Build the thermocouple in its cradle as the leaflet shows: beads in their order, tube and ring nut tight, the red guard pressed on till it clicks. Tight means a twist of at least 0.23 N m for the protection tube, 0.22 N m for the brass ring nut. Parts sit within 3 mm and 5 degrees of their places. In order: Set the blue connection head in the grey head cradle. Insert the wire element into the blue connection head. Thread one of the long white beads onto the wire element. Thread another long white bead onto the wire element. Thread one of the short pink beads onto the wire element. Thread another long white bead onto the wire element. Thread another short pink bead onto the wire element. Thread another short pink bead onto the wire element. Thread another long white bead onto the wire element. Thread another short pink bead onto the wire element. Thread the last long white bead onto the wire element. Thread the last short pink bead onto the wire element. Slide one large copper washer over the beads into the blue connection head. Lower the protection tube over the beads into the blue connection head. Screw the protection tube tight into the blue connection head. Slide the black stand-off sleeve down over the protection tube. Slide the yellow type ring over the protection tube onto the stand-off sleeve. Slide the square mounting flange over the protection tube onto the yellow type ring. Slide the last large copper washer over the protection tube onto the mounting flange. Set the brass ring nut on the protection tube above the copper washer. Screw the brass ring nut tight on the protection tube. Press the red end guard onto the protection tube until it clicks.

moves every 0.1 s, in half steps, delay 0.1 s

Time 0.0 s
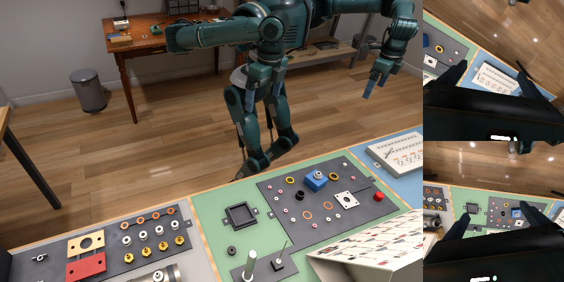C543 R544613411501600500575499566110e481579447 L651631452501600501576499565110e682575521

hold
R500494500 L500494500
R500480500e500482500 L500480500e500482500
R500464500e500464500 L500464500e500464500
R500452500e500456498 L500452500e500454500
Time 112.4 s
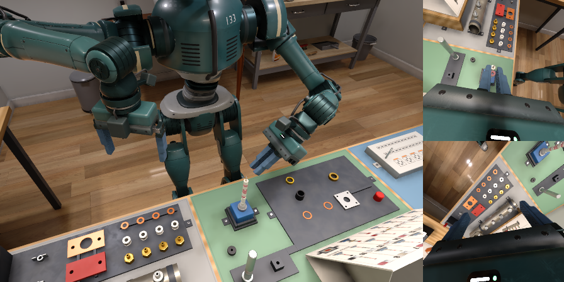C543 R465605350500600500598500482110e396550380 L531634362434571476466500594012e601624436

L496500498
hold
L500500500
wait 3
L484502496
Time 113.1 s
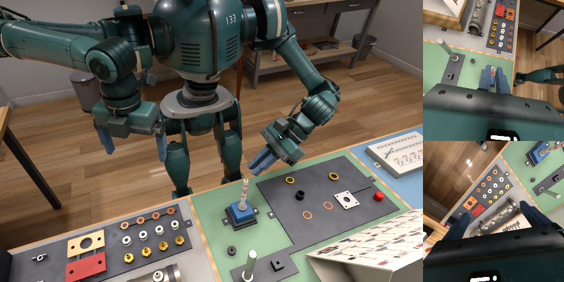C543 R465605350500600500598500482110e396550380 L530634361434571476466500594012e601624435

L473506493
L477508493
L488510499
L494516501
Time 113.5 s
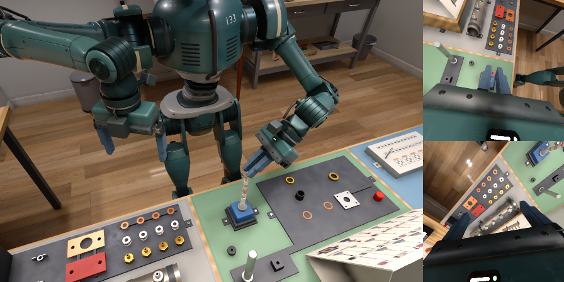C543 R464606350500600500598500482110e396550380 L526635360434571476466500594012e599624434

L498518500
L500518498
L500516500
L502512500
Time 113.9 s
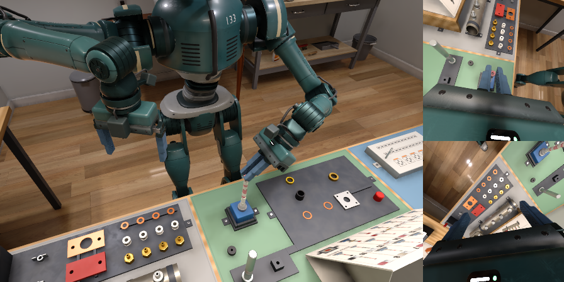C543 R465605350500600500598500482110e396550380 L526638360434571476466500594012e598626435

L502506500500500500510
L500502500
hold
hold
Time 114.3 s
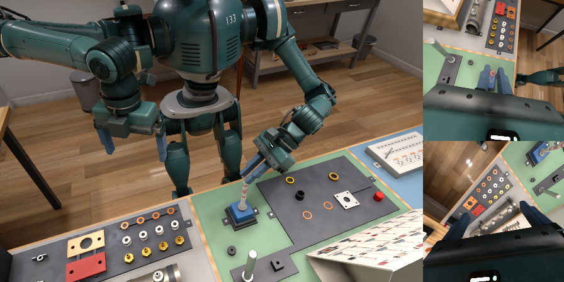C543 R465605350500600500598500482110e396550380 L526640360434571476466500594021e598626435

hold
hold
L517496506
L537496512500498500524
L559514511500492500500
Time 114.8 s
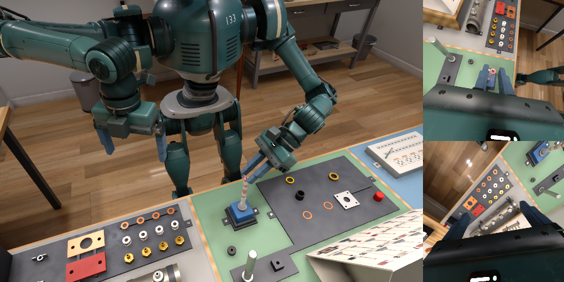C543 R464606350500600500598500482110e396550380 L528639361434571476466500594023e599626436

L572534508500484500500
L580552503500478500500
L581562499500476500500
L583568495500474500500e512514558
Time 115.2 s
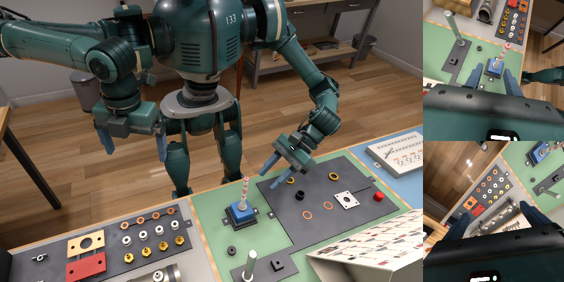C543 R465605350500600500598500482110e396550380 L544648362437571468454500589046e605627446

L583568495500474500500e508512553
L583566497500474500500e507508549
L585566497500474500500
L583566497500474498500
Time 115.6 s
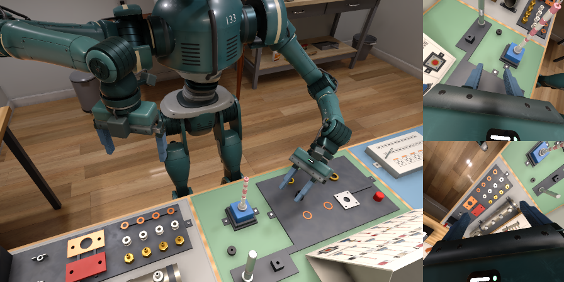C543 R465605350500600500598500482110e396550380 L562662361444571456438499578046e607629458

L579562497500474498500
L564552499498480500500
L550538500498484500500
L532524500500490500500
